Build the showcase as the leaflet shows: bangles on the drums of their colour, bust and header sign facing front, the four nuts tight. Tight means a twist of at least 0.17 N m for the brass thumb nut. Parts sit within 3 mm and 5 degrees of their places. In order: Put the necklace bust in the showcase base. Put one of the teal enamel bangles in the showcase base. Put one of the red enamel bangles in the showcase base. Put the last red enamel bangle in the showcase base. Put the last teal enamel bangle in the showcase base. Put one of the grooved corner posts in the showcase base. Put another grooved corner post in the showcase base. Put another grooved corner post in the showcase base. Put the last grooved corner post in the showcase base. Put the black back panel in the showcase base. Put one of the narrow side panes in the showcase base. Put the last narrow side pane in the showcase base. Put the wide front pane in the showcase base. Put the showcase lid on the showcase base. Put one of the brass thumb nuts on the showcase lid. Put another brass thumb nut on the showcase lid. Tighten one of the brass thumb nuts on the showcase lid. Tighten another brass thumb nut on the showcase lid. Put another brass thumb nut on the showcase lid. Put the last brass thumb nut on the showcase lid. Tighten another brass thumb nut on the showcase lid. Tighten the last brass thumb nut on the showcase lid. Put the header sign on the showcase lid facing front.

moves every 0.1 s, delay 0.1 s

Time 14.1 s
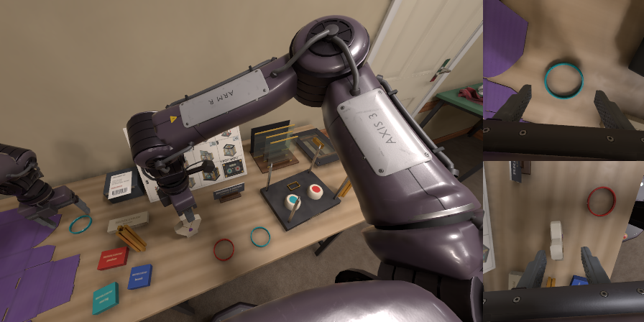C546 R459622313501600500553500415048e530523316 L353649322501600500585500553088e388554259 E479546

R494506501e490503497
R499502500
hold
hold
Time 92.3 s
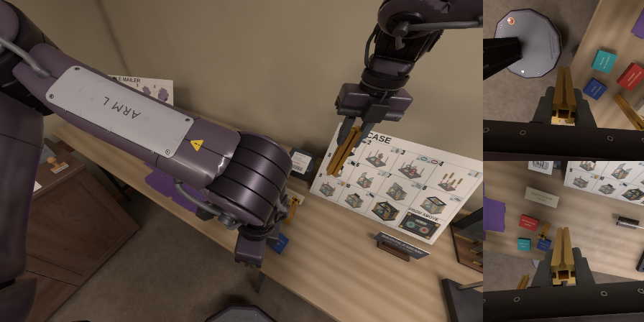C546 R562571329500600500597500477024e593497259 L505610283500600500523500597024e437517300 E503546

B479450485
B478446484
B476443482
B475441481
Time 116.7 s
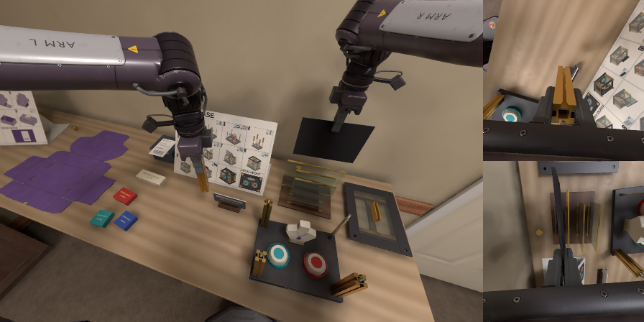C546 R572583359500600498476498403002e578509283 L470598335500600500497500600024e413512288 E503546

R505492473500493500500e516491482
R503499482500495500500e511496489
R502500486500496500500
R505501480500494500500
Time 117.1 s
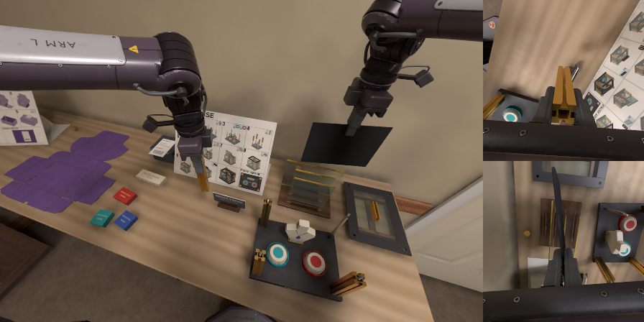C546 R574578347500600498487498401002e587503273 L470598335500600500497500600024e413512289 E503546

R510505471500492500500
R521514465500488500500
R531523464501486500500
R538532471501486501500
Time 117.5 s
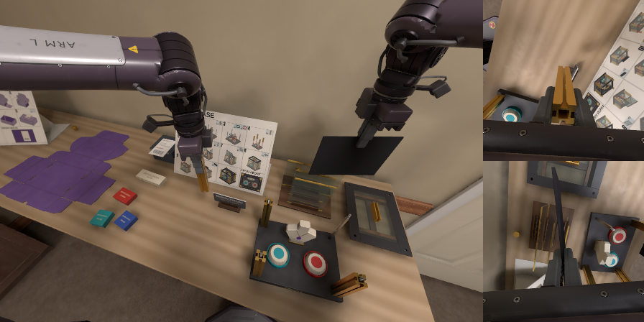C546 R579581336500600498500498400002e598504263 L470598335500600500497500600024e413512288 E503546

R541536481500487501500e532528487
R540538490500489500500e527532495
R536536495500491499500e521530498
R528528497500493499500e514522500
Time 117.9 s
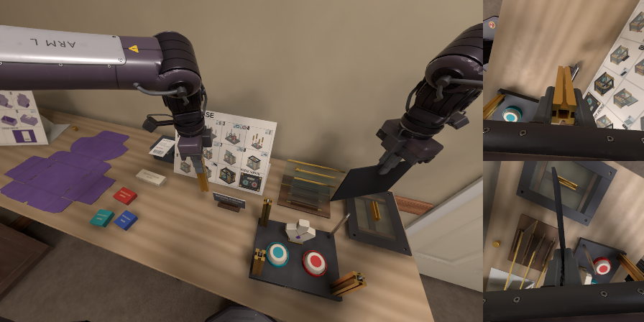C546 R596597327499600499520500402002e613515255 L470598335500600500497500600024e413512289 E503546

R520519498501495500500e508515501
R512510498e504508502
R506505498500499499500e501505504
Re499502505
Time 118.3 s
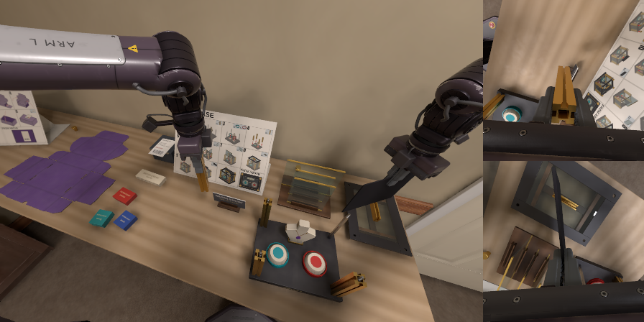C546 R606607326499600500528500404002e618523254 L470598335500600500497500600024e412512288 E503546

hold
hold
R499499499
B500500499
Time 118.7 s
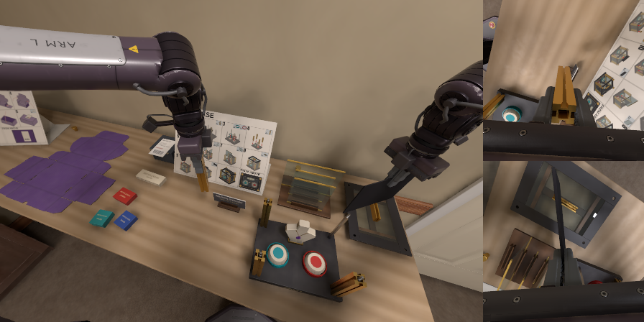C546 R607608327500600500528500404002e618523254 L470598335500600500497500600024e413512288 E503546

B501501492
B502502479
B503503464
B504505452
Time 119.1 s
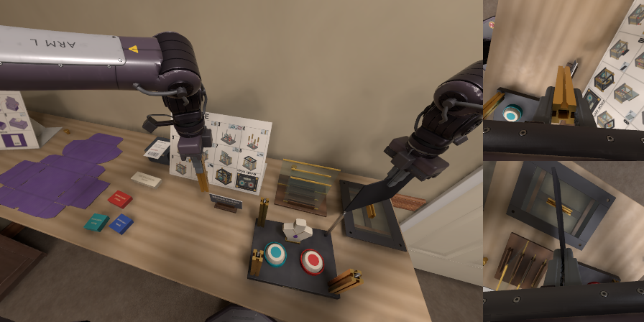C546 R607607327500600499528499404002e618523256 L470598335500600500497500600024e412512287 E503546

B504506441
B505506434
B506506430
B506507429
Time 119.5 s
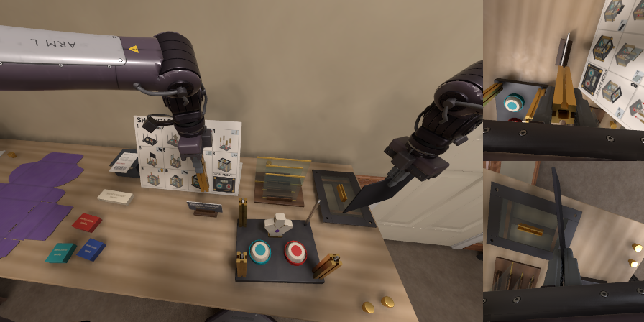C546 R607608327500600500528500404002e617523257 L470598335500600500497500600024e411512286 E503546

B505507430
B505506436
B504505445
B503504456
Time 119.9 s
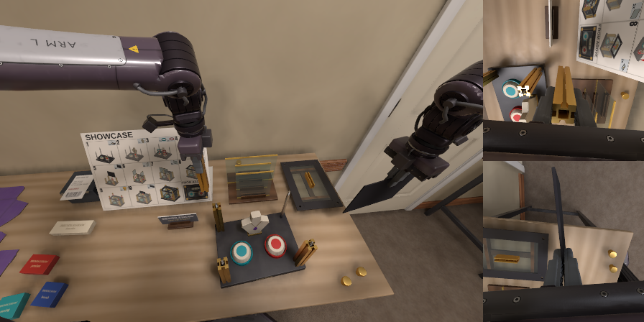C546 R607608327500600500528500404002e617523257 L470598335500600500497500600024e411512286 E503546

B502503469
B502501483
hold
hold
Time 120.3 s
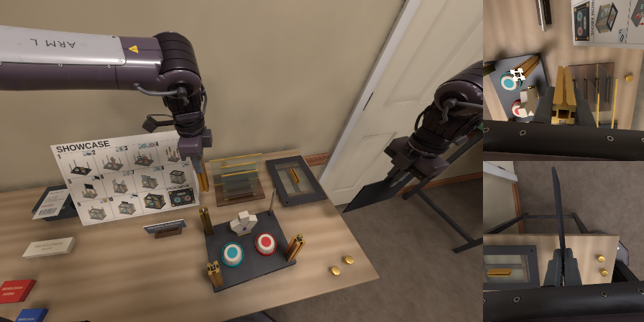C546 R607608327500600500528500404002e618523255 L470598335500600500497500600024e412512288 E503546

hold
hold
hold
hold
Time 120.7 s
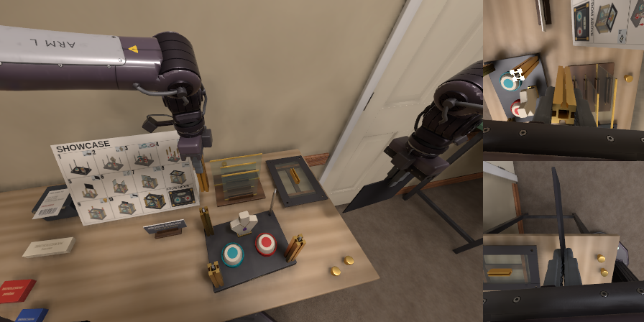C546 R607608327500600500528500404002e618523254 L470598335500600500497500600024e413512288 E503546

hold
hold
L500488498
L505476498500499500500e510486494
L520470496500497500500e523479494
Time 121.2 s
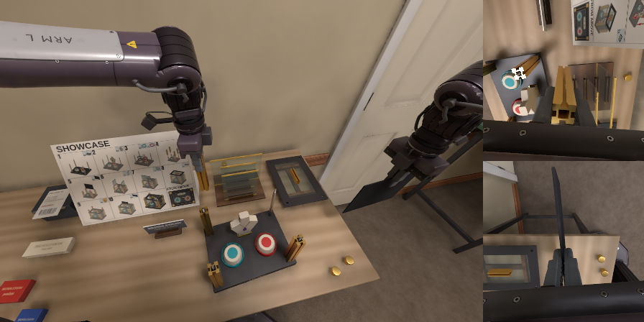C546 R607608327500600499528499404002e618523254 L471594335500600500497500600024e413511288 E503546

L536470494500495500500e535477496
L549477492500494500500e542482500
L556486491501493500500e545492506
L558493491501492500500e546500510
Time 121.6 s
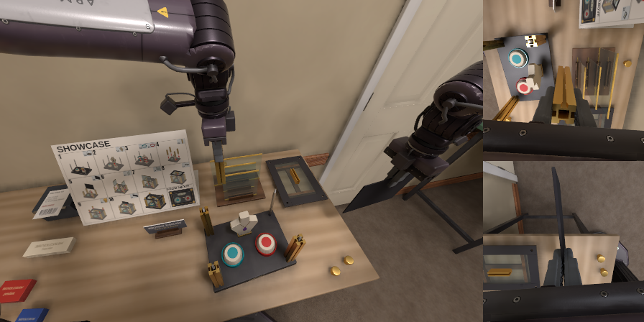C546 R607608327500600500528500404002e618523255 L488584333500600500489500599024e426502286 E503546

L557497492500492499500e548503508
L555499491500493499500e549501502
L551500491500493499500e548502499
L541500492500494499500
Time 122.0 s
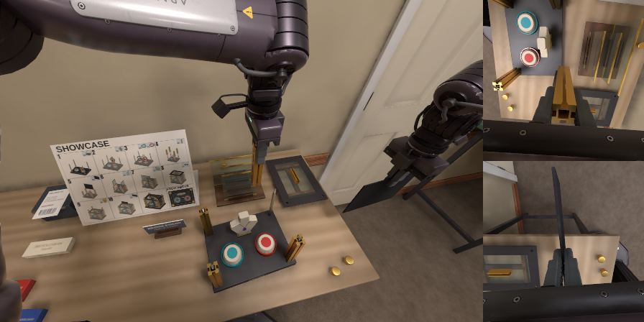C546 R607608327500600499528499404002e618523254 L513583329500600500477500597024e446502288 E503546

L529502494500496500500
L516503497
L506503499501499499500
L501502499
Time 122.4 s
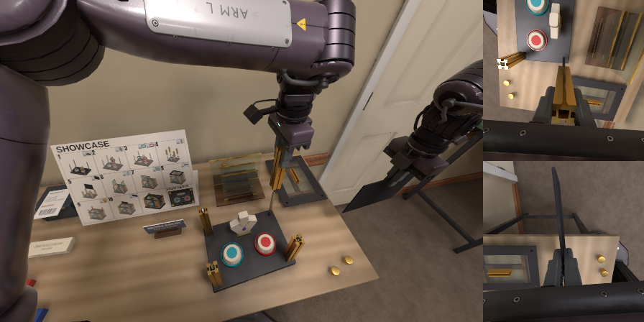C546 R607608327500600500528500404002e617523255 L525584327500600500472500596024e458504287 E503546

L499502498
L498502498
hold
hold
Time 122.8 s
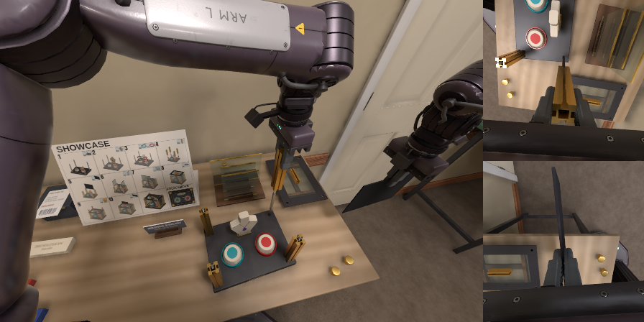C546 R607608327500600500528500404002e618523255 L525586327500600500472500596024e458505288 E503546

hold
hold
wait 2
L498498498
hold
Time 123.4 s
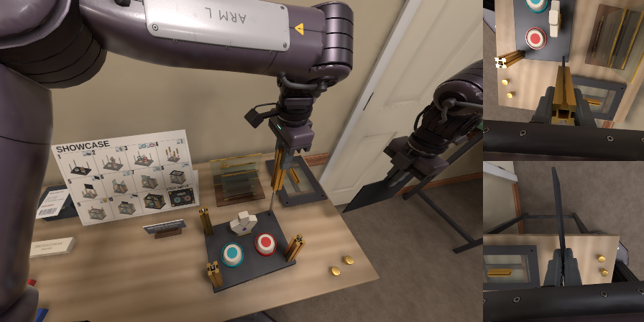C546 R607608327500600500528500404002e617523255 L525586327500600500472500596024e458505288 E503546

hold
L498499499
hold
L498503499
L498509499
L499513499
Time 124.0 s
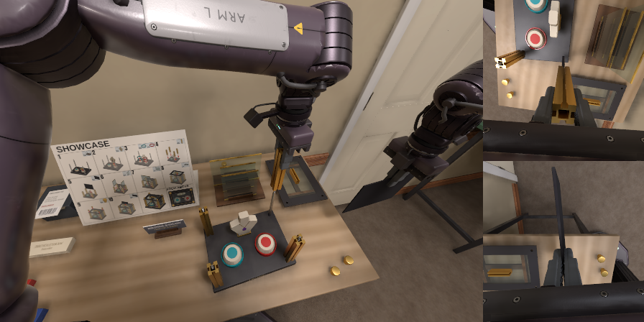C546 R607608327500600500528500404002e617523255 L525586327500600500472500596024e458505289 E503546

L499514499
L499515498500500500500
L499516498
L498522498
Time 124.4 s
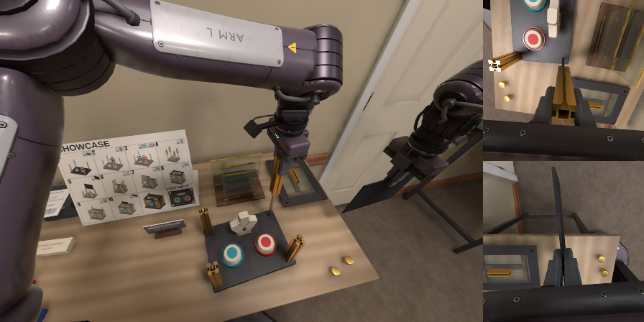C546 R607608327500600500528500404002e617523255 L525593327500600500472500596024e458508291 E503546

L498532498e505515510
L499540499e506519511
L499543499e507522512
L499542498e507523512
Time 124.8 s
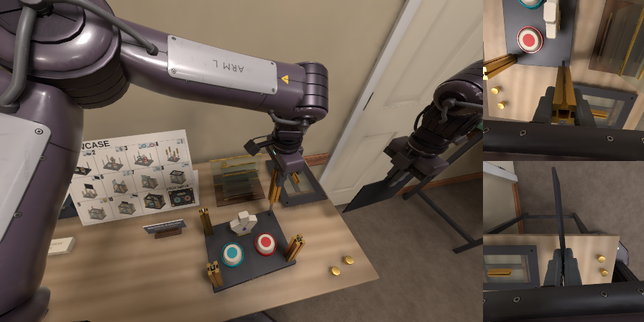C546 R607608327500600500528500404002e618523255 L525606327500600500472500596024e458514296 E503546

L498539498
L498532498
L498522499
L499513499
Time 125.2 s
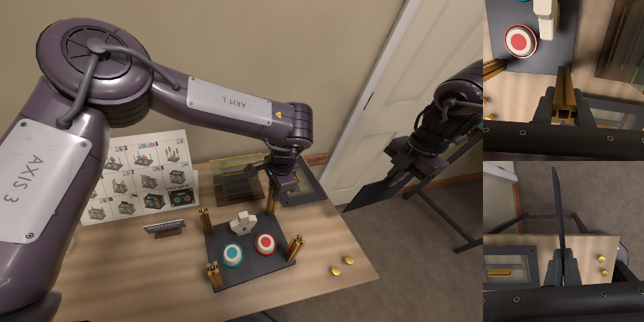C546 R607607327500600500528500404002e617523254 L525624327500600500472500596024e460523300 E503546

L499508499
L498505498
hold
hold
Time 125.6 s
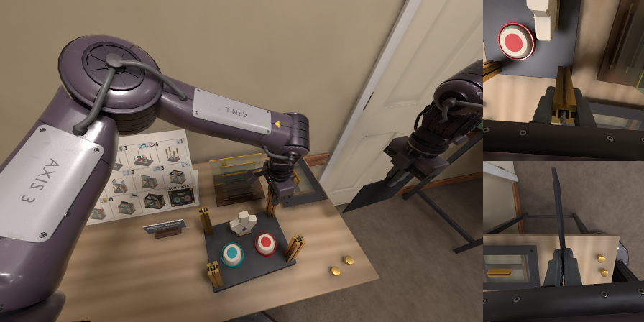C546 R607607327500600500528500404002e617523254 L525629327500600500472500596024e461526301 E503546

L498500499500500500514
hold
hold
hold
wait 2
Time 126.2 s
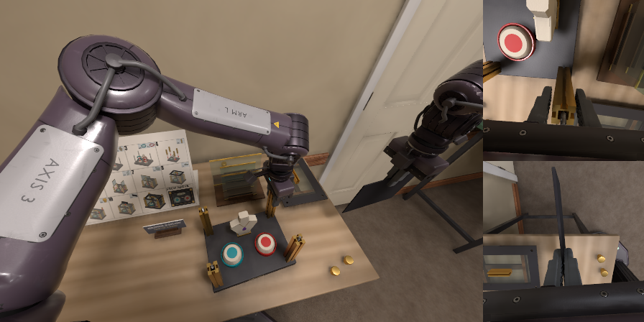C546 R607607327500600500528500404002e617523255 L525629327500600500472500596038e460526301 E503546

L500497499
L500488499
L499475499
L498460499e499478490
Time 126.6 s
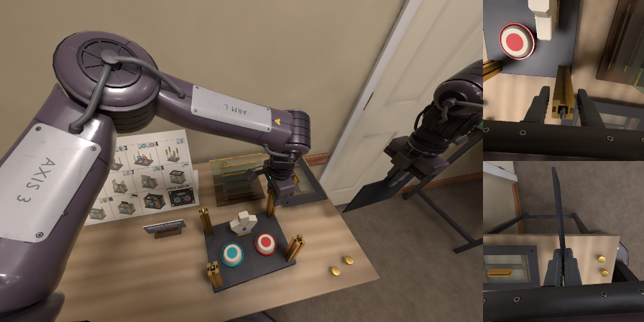C546 R607607327500600499528500404002e617523254 L525625327500600500472500596038e460525301 E503546

L498449500
L495445503
L492448506499500500486
L489460510499501500500
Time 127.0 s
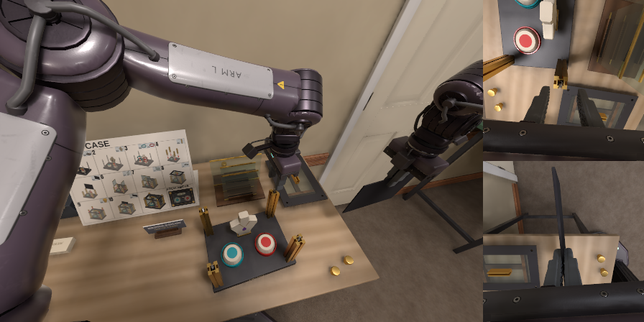C546 R607608327500600500528500404002e617523255 L524604329500600501472500596038e457514296 E503546

L488475511
L489488510
L490496508500501500500
L487501511
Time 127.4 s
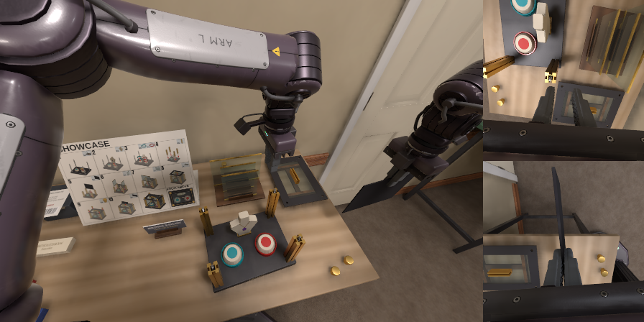C546 R607608327500600500528500404002e618523255 L520594333500600499473501596024e455509293 E503546

L482504517500501500500e500502502
L476511524499502500500e499506505
L472516528499502500500e497511508
L476517524499502500500
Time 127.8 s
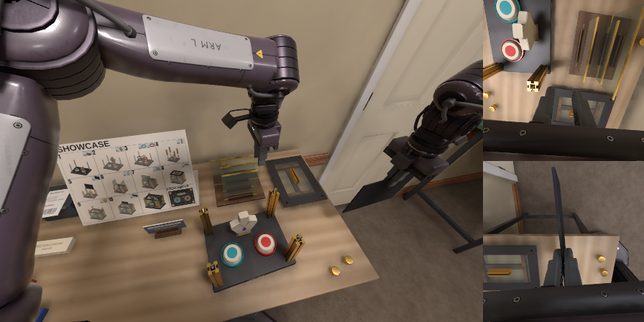C546 R607608327500600500528500404002e617523255 L511598343500600498476502597024e453510294 E503546

L482514517
L488511511
L489510508500501500500
L486513513
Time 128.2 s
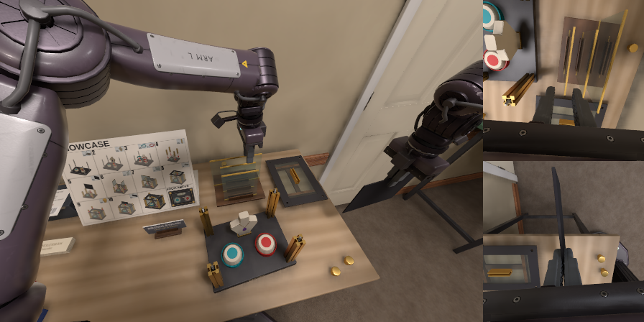C546 R607608327500600500528500404002e618523254 L505604350500600497477503597024e452514297 E503546

L481519518500501499500e499520512
L482521517500501499500e498524514
L485520514500501500500e500523512
L491514507
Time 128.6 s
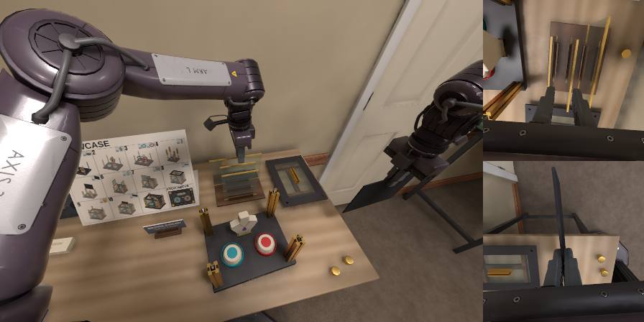C546 R607608327500600500528500404002e618523254 L498612358501600497479503598024e450521301 E503546

L496508501
hold
hold
hold
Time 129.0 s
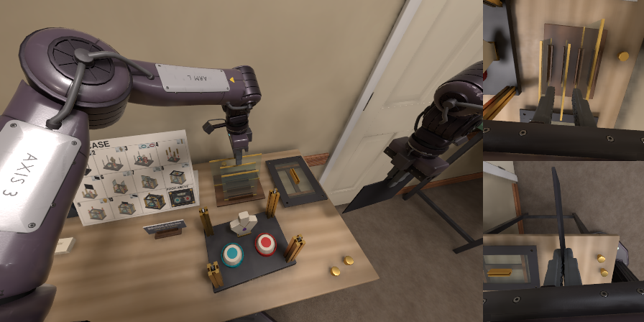C546 R607608326500600500528500404002e618524254 L497616359500600497479503598024e450525303 E503546

hold
L499511499500501500500
L499521499e502520507
L499524499
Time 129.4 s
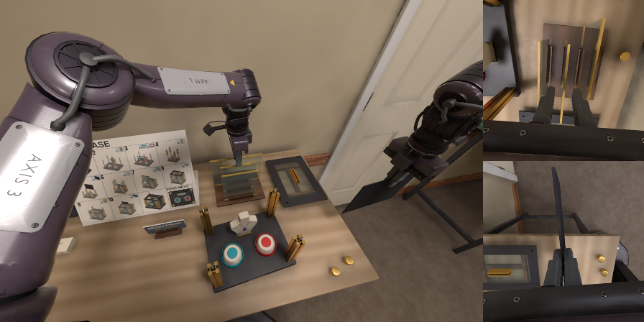C546 R607608327500600500528500404002e618523254 L497619359500600497480503598024e450526303 E503546

L498522499
L499516498
L498509498
L498503498
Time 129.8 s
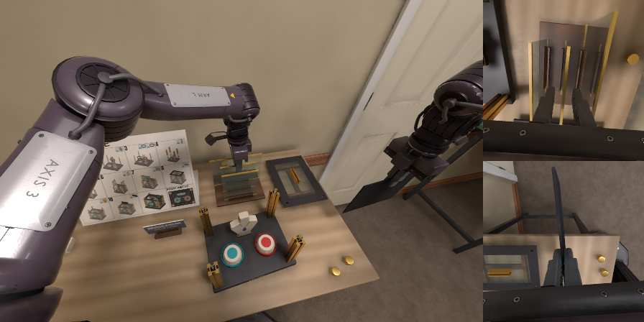C546 R607608327500600500528500404002e618523254 L497628359500600497480503598024e450532305 E503546

hold
hold
L499500499500500499476
hold
hold
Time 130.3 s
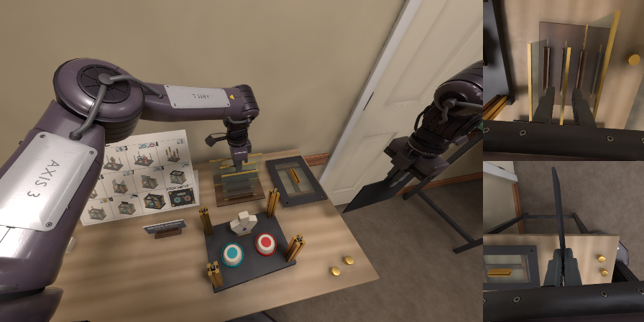C546 R607608327500600500528500404002e618523254 L496628360501600497480503598024e449533306 E503546

hold
hold
hold
hold
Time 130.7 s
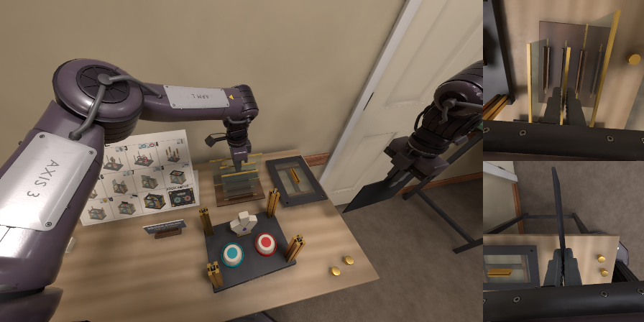C546 R607608327500600500528500404002e618523254 L497628360501600497480503598003e449533306 E503546

hold
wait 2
R487493498 L499487498
R473487497 L499471498
R458480495 L498454498
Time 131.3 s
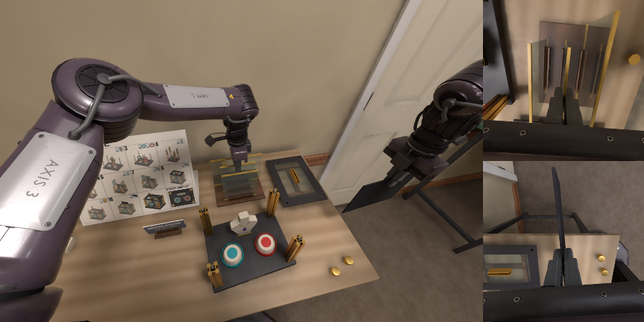C546 R605607326500600499528500404002e617523254 L497627359501600497480503598002e449532305 E503546

R448475494 L497443498500501500500
R442473494e482482513 L494437496500504500500
R440474495e479480515 L488438493500509500500
R439475495e473475515 L477444488500519500500
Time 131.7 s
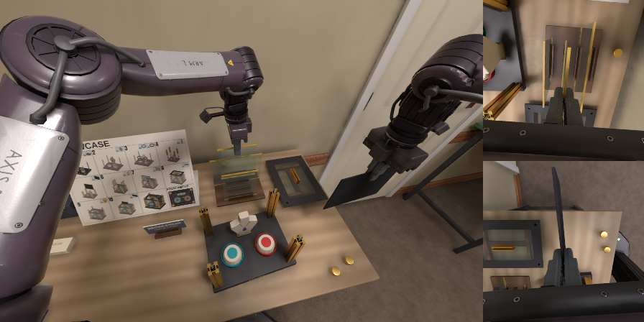C546 R584597325500600500528500404002e613517257 L496603359501600497483503598002e449520301 E503546

R439476495e470474514 L465453483501529500500
R438476495e469478515 L452469477501538500500e466467473
R437477494e464476513 L444483473500545500500e458472470
R437480494e462478513 L442492471500548500500e452483473
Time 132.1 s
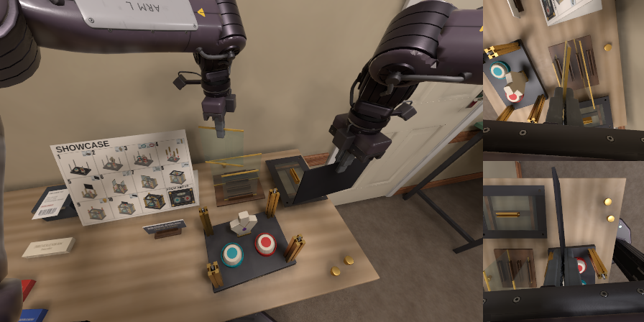C546 R558587323500600500528500404002e601507263 L482583353500600498524502597002e438504290 E503546

R439482495e463485515 L444494472501548499500e453491474
R444486496e466491516 L451496476500543499500e458498478
R452490496e469494515 L460497480500536500500e468500481
R465494497e477497511 L471498485500527500500e477502487
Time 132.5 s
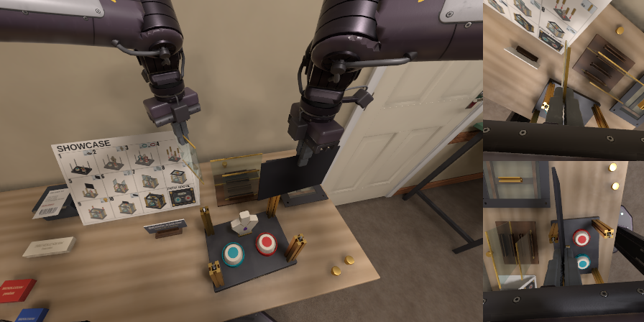C546 R532579322501600500528499404002e586499269 L459580342500600499581500558002e417499278 E503546

R478497497e484499508 L481497488500518500500e483504493
R484498497e488500506 L489498492500511501500
R484499497e487500507 L495498496500506500500
R472501497e478501510 L498499497500503500500
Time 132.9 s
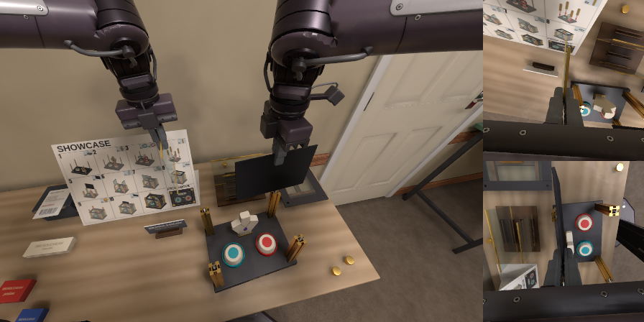C546 R519578321500600500528499404002e577498273 L448580337500600500595500530002e408500272 E503546

R459502496e469502513 L500499498
R459504496e469503512
R467506496e475504510
R482507497
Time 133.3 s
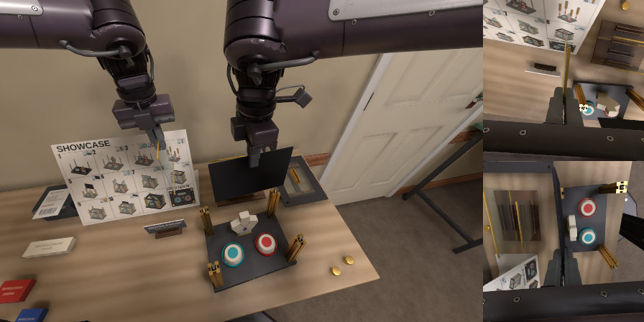C546 R505579320501600499528499404002e567498277 L447580336500600500596500528002e408500272 E503546

R494507498
R500505499
R502504499
hold
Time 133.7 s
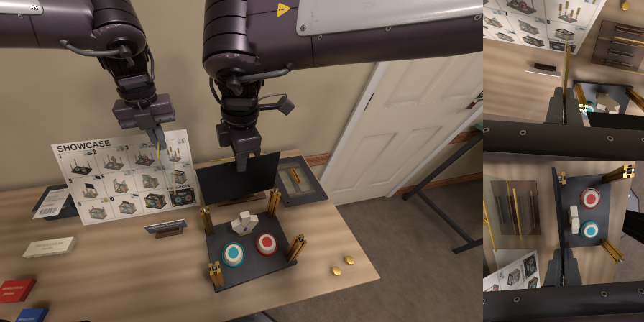C546 R499582320500600499528499404002e563500279 L448580336500600500596500528002e408500272 E503546

hold
R500499498
hold
hold
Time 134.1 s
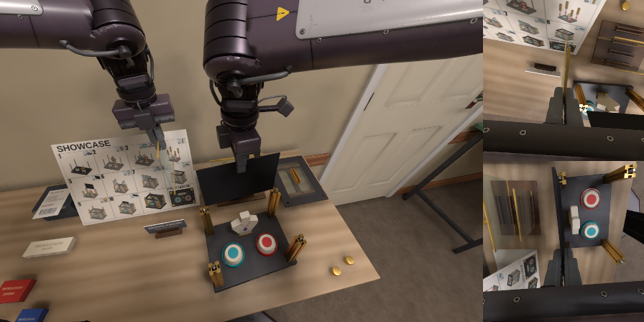C546 R499583320500600500528499404002e563500279 L447580336500600500596500528002e408500272 E503546

hold
R502499499 L502499499
R503499499 L504499498
R503499499 L504499498
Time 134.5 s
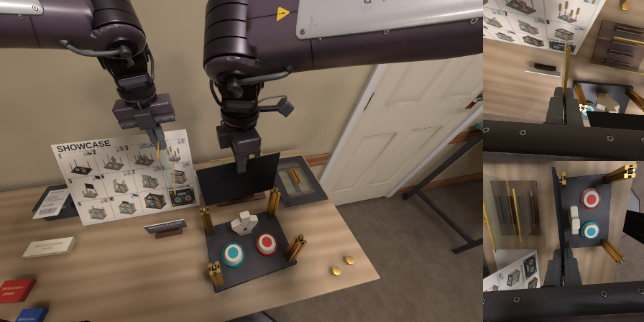C546 R499583320500600500528499404002e563500279 L448580336500600500596500529002e408500272 E503546

hold
hold
hold
R501503497501500499500
R501505496501500497500
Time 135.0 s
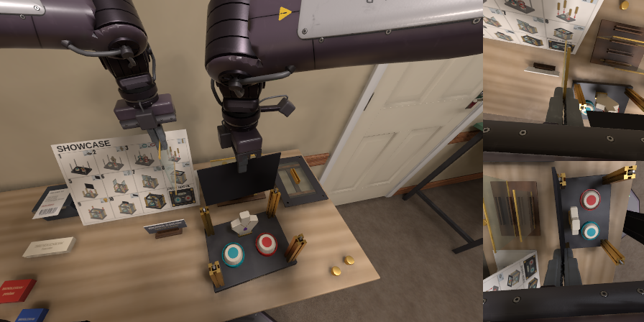C546 R500583320500600500528499404002e564500279 L448580336500600500596500528002e408500272 E503546

R500505496
R500504498
R501505498
R502506499
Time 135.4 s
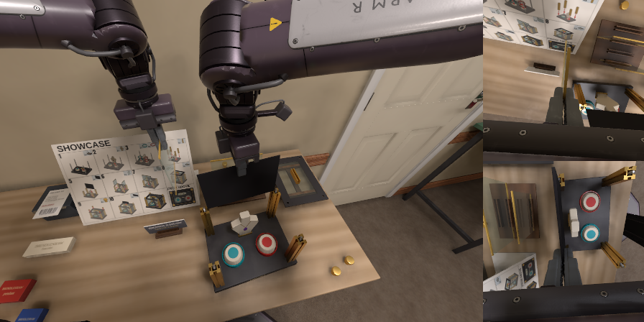C546 R499586319503600500528499404002e562501280 L448580336500600500596500529002e408500272 E503546

R501504498
R499502498
R499502498
R500504499
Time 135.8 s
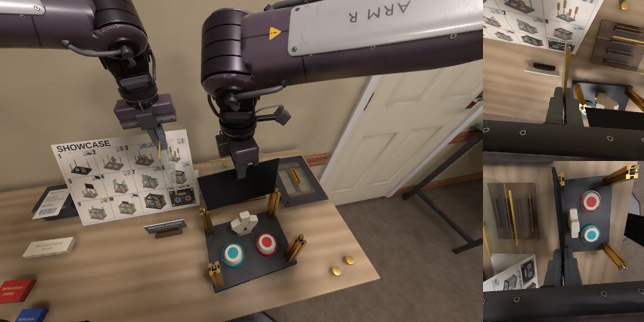C546 R499588319503600500528499404002e562502281 L448580336500600500596500529002e408500272 E503546

R504506499500500502500
R506507500500500503500
R505504499
R502501499500500501500
